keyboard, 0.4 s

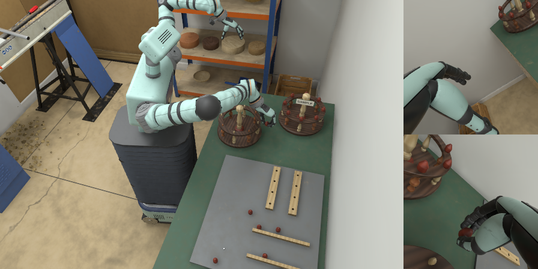R 218 1009 937, 0 100 -1, 86 -1 -52, 11, tips 13 26 104, 20 50 106, 5 51 105. L 93 868 1438, 0 100 0, -99 0 10, 81, tips 13 10 103, 18 -89 104, 3 -90 105. Base. Camera 2014, -6 75 66, 100 8 0

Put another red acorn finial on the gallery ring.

R> a30 r13 w75 q16 x11 thumb -1 0 0 index 0 -1 -1 middle 0 -2 -1
